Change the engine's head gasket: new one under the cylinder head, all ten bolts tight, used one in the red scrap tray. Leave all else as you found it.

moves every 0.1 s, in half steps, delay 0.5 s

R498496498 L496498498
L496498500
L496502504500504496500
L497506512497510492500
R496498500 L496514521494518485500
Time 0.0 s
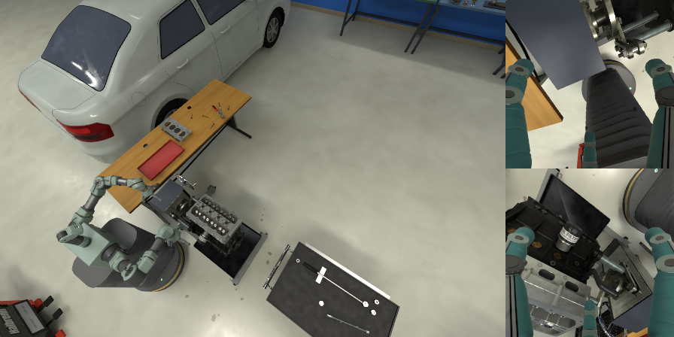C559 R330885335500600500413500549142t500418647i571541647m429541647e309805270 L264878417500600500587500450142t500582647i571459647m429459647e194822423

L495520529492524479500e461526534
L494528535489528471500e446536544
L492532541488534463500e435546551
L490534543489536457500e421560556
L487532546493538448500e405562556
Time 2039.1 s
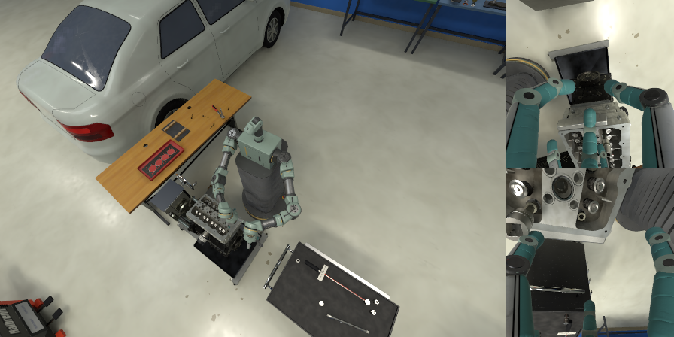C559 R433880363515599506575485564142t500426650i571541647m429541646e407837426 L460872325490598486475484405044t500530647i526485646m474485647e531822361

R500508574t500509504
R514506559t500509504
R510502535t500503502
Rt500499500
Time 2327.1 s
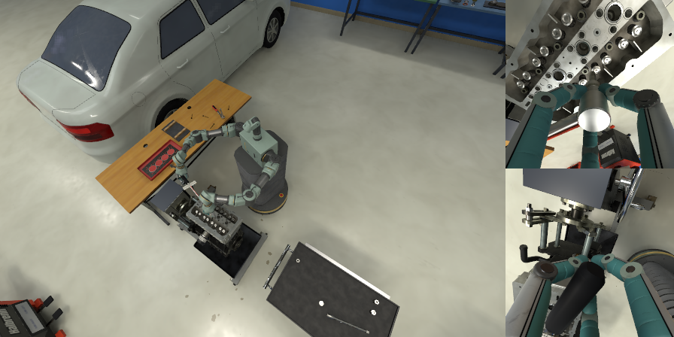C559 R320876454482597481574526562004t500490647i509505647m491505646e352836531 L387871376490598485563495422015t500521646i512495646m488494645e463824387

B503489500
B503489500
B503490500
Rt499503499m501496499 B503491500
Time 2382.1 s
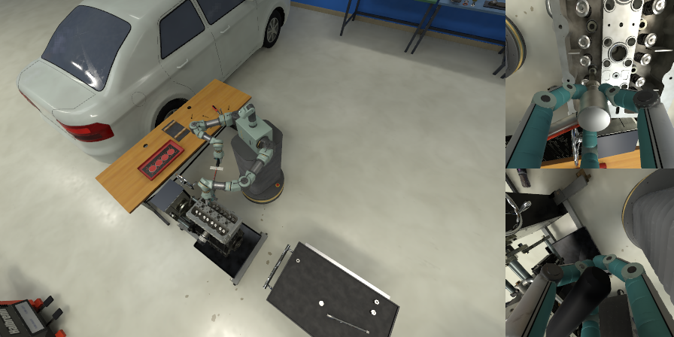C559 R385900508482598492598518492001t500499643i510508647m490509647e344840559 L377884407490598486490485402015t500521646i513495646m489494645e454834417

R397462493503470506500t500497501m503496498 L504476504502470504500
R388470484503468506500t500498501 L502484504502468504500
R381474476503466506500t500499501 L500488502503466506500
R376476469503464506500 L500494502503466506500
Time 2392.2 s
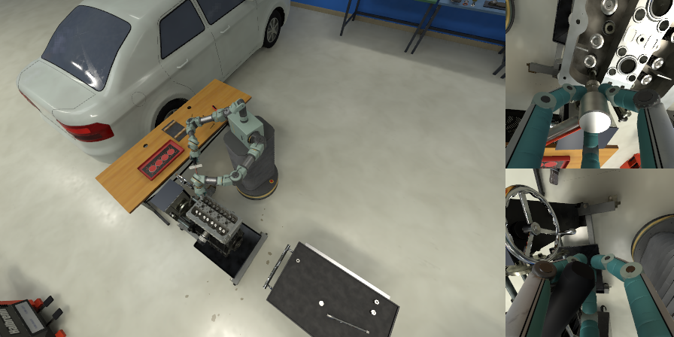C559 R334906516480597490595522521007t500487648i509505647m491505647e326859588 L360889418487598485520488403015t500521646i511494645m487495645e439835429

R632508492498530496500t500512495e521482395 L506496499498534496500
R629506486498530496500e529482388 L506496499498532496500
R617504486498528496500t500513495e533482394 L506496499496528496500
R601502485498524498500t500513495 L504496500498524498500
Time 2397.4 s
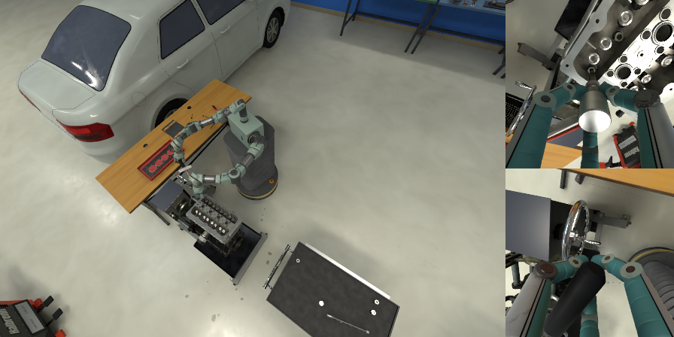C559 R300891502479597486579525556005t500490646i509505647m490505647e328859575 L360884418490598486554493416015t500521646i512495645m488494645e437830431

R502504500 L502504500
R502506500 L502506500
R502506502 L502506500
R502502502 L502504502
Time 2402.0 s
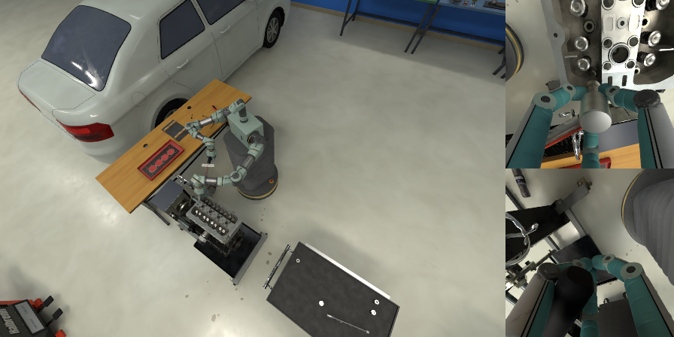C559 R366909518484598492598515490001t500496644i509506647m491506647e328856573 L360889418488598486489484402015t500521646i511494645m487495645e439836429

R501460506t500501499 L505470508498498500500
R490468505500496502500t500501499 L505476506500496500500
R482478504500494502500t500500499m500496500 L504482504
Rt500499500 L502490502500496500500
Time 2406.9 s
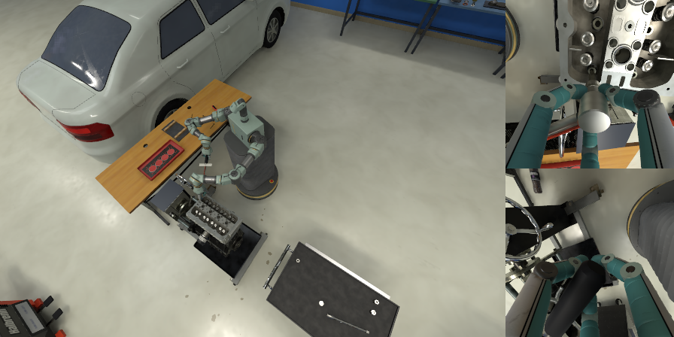C559 R357904520481598492598519500004t500490647i509505647m492505646e326853580 L359887418490598485503485401015t500521646i512496645m489494645e436835431

R505496506e499510506 L505500506
R501494506 L501500506
R498494504 L499500506
R498494502 L496500504
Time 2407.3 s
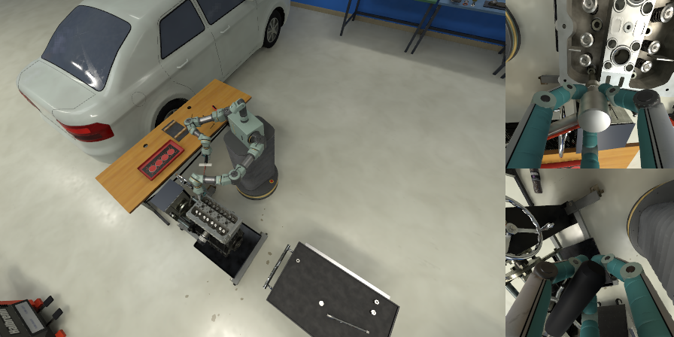C559 R357902520481598492598520500004t500490647i509505647m491505646e326851579 L359887418490598485503485401015t500521646i512496645m489494645e436834431

R498494500 L498498500
R500494496
R502494496 L502500498
R506494495m499494499 L506500497
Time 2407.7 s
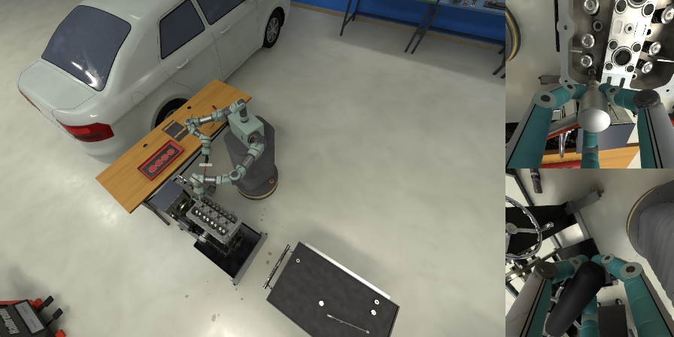C559 R358902520480598492598520500005t500490647i509505647m491505647e326852579 L360887418490598485503485401015t500521646i512496645m489494645e437834430

R508494497 L508500499
R508494499 L508500501t501465477i469524470
R506496503 L507500505
R503496506
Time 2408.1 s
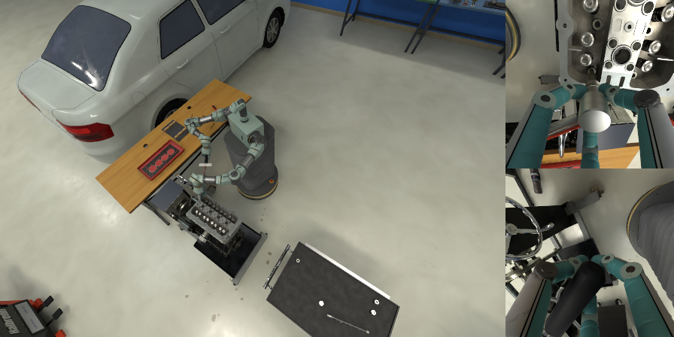C559 R357902520481598492598520500005t500490647i509505647m491505647e326852579 L359887418490598485503485401015t500521646i512496645m489494645e436834431

R501496506 L501500508
R498494504 L497500506
R496494502 L494498505
R498494500m500494499 L498496502
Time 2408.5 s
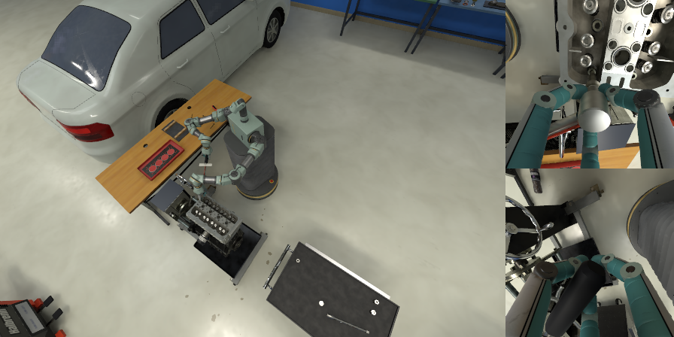C559 R358902520481598492598520500005t500490647i509505647m491505647e326852579 L360887418490598485503485401015t500521646i512496645m489494645e436834431

R502496500 L500496502
R504500498 L502500500
R502502498 L500502500
R502502500
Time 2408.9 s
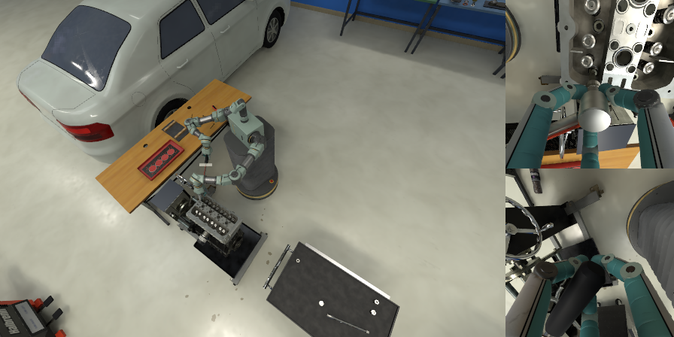C559 R357903520480598492598520500005t500490647i509505647m491505647e326852580 L360888418490598485503485401015t500521646i512496645m489494645e437835431

Lt501465477m525523476
hold
hold
R514502501500504498500 L504496504498504500500
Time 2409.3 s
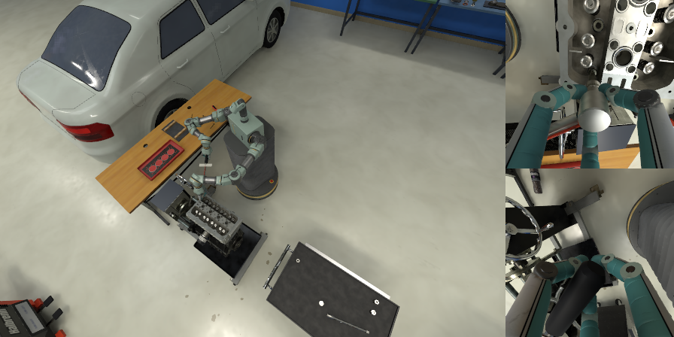C559 R357903520480598492598520500005t500490647i509505647m491505647e326852579 L360888418490598485503486401015t500521646i512495645m489494645e436835431

R530510499500508498500 L506496503498508502500
R554516496500514496500m500494499 L506496501498514502500
R572520495498518496500 L508496501498520504500
R582522493497520494500t500506498m500499500 L506496501498522502500
R584522493497520494500m500504501e519510436 L504496502498520500500
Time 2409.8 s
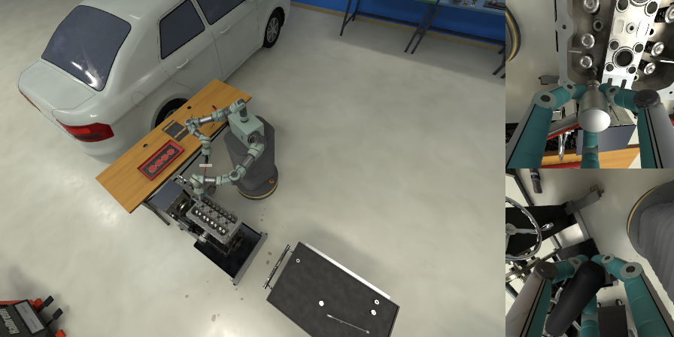C559 R357904520480598492598520500005t500490647i509505647m491505647e326853579 L360889418490598485503486401015t500521646i512495645m489494645e436835431

R580516494500518496500t499514495m500505501e519508436 L502496502498518498500
R578508494500516496500t499518494 L502496502498516498500
R578504494502514498500t499522492m500502500 L502496502498516500500
R578502494502512500500t499525491 L502496502498516500500
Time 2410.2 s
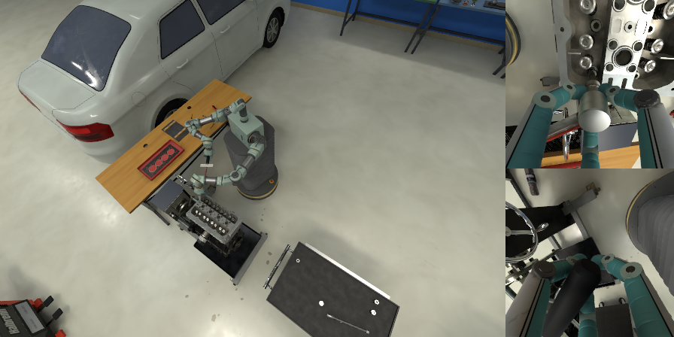C559 R364907519481598493598518492008t500484649i509505647m491500646e328853572 L360889418488598485494485401015t500521646i512495645m488495645e439836429

R578502494502510502500t499528490 L502496502500514500500t501465476i470526469m527520476
R574500494502510504500t499530488 L502496502500512500500
R570500495502508504500t499531487 L500496502500512500500
R564500495504508504500t499533486
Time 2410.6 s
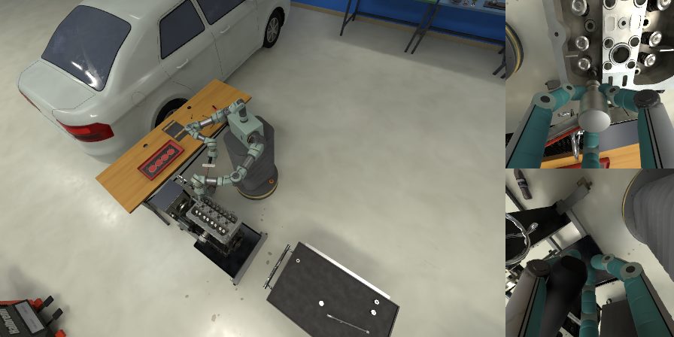C559 R371909517484598492597515482013t500477650i509505647m491504647e329854567 L361889418488598485486484402015t500521646i511494645m488496645e439837429

Rt499531487 L500496504500508502500
R544498499t499529487
Rt499528488
Rt499527488 Lt501465477i471527469m527519477
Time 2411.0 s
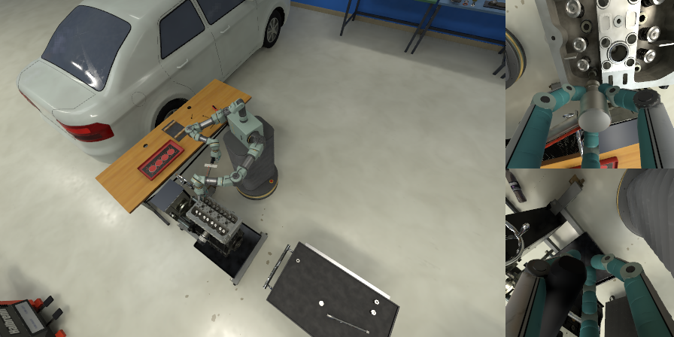C559 R379910516486599492596512474012t500479649i509505647m491505647e332853559 L361889418488598485478483404015t500521646i511494645m487496645e440837428

Rt499527488
R532496501t499526488 L500496504500500502500
R503494508505492508500t499526488 L500496504500492502500
R469492515505482510500t499526488e486506536 L498496504500484502500
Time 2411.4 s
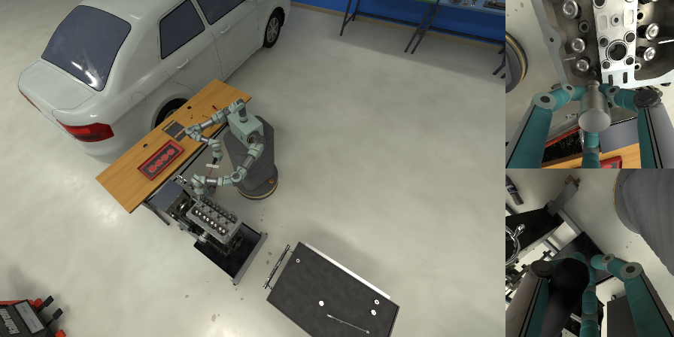C559 R382910515487599493595511472008t500484648i509505647m491505647e333852557 L361889418488598486475483405015t500521645i511494645m487496645e440837428

R440484520505474512500t499526488e476506563 L496494504502476502500
R432478521505472512500t499522489e479502567 L497490506502474502500
R454464517t499517491e484478542 L499486506502480500500
R479456514503490510500t499513493e492466515 L501480506
R499450510t499508495e495452494 L503476506
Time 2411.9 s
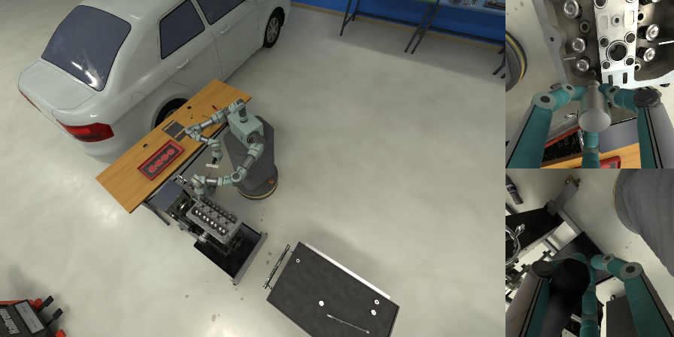C559 R380910516487599493596511474007t500487647i509505647m491505647e333853558 L361889418488598485478483404015t500521646i511494645m488495645e440837428

R503452508501498506500t499506496 L503472506
R489454509500496504500t499502497 L505464508500496502500
R469452511500490502500t499500499m502495499 L505458508500490502500
R449452511500486502500t499499499m502494498 L507456507500484502500
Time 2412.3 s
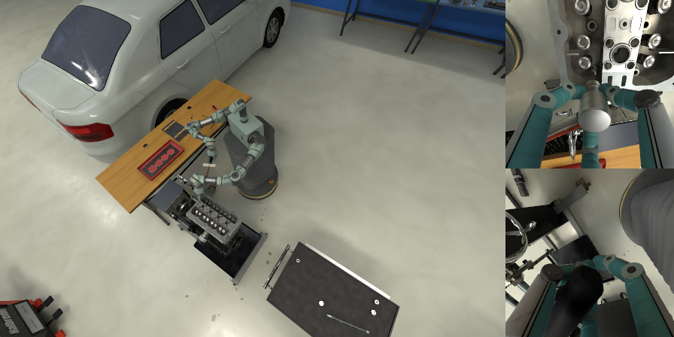C559 R369906519485599493598514488001t500500643i510508647m490508647e328852571 L360887418490598485492484402015t500521646i512495645m489494645e437835430

R439454510502482504500t499498500 L505460508500480502500
R428456507502480504500t499497501m503495498 L505462508500478504500
R418456505502476504500t499497501 L505464506500476504500
R405458500500474504500t500497501e494516555 L505468506500474504500
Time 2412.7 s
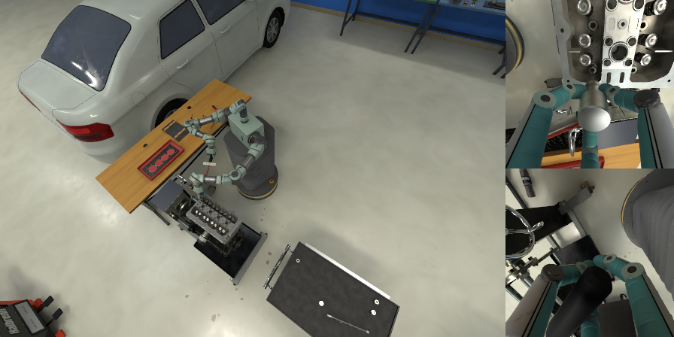C559 R368900520482598493598517491001t500500642i510508648m490508648e328846571 L360884419490598486493485401015t500521646i513495645m489494645e437834431

R397464495503470506500t500497501e496528543 L505476506502470504500
R386470486503468506500t500498501 L502482504502468504500
R379476478503466508500 L502490502503466506500
R376478469503464508500t500500501 L502494500503464506500
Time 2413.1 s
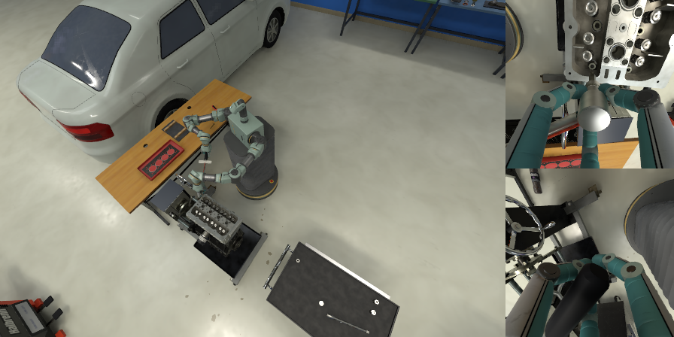C559 R357893521482598492598518502002t500496644i510506647m490505647e326843579 L361878420490598485504486401015t500521646i513495645m489494645e437829431

R377476461501464508500 L502496502503464506500
R380474452501464508500e509542453 L502494500503462506500
R382472448501464508500 L500494502503464506500t501465477i469525469m525521478
R387472441503464508500 L500492502505464506500
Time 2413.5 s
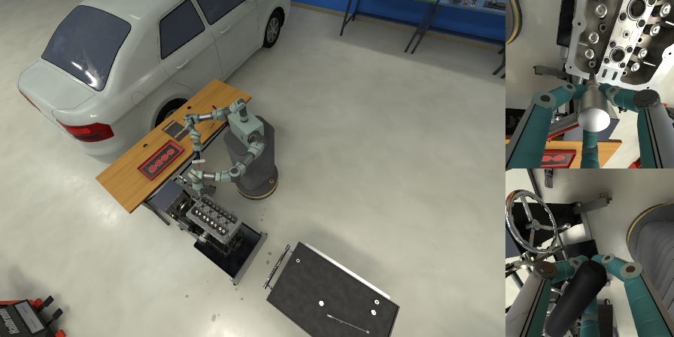C559 R338887519481598491596520520004t500490646i509505647m491505647e325846588 L361874420490598485522488403015t500521646i512495645m489494645e437825431

R395474439503466508500t500503499e517506414 L502494502505466506500
R418478444501472506500 L504494500502472504500
R441480458501480506500t500503498 L504494500500478504500
R463482472499486506500 L504492502500486502500
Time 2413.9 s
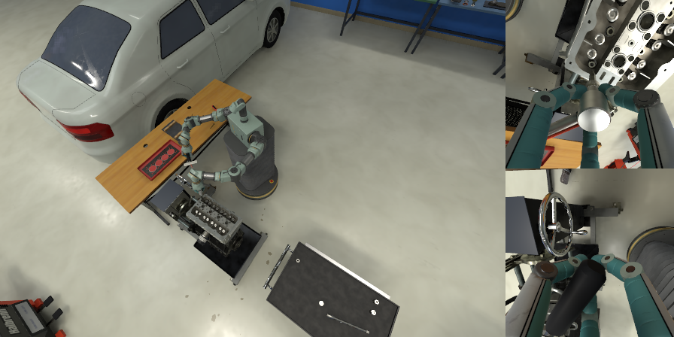C559 R316884512480597488589523540005t500489647i509505647m492505647e325852586 L360874420490598485543491410015t500521646i512495645m489494645e437824432

R476484480498490504500 L504492502500490502500
R487488487 Lt501465477i468525468m524522478
R495490494498498502500t500503498
hold
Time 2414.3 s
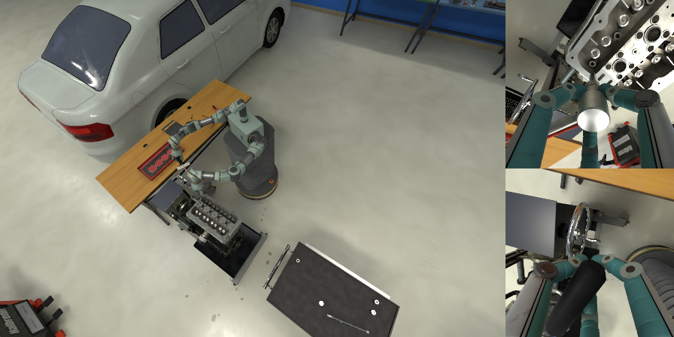C559 R298881502481597487579524557005t500489647i509505647m491505647e328854573 L360875420490598485560494420015t500521646i512495645m489494645e437823432

hold
Rt500503499m501496498
Lt501465477
Lt501465477
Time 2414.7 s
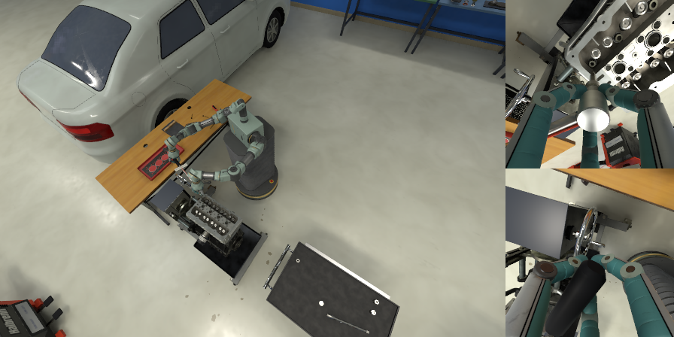C559 R293880498480597486574525562005t500489647i509505647m491505647e330854566 L360874420490598485565495424015t500521646i512495645m489494645e437822432

Rt499504499 Lt501465477 B502500500
Lt501465477 B504501500
Lt501465477 B506502500
Rm502496499 Lt501465477 B507502499
Lt501465477 B508502500
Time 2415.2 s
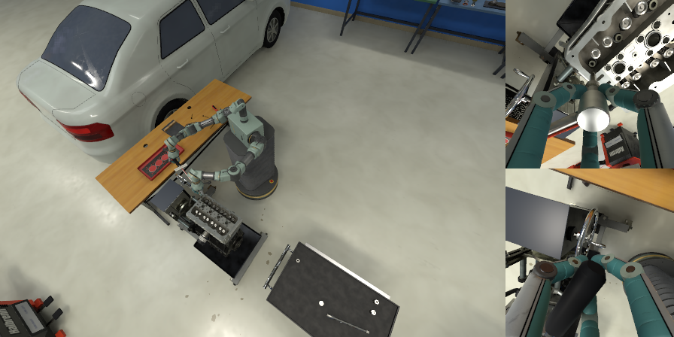C559 R293880498479597485574525562005t500490646i509505647m491505646e330854566 L360874420490598485565495424015t500521646i512495645m489494645e437822432

Lt501465477 B509503500
Lt501465477 B510504500
Rm502495499 Lt501465477 B510504499
Lt501465477 B510503500
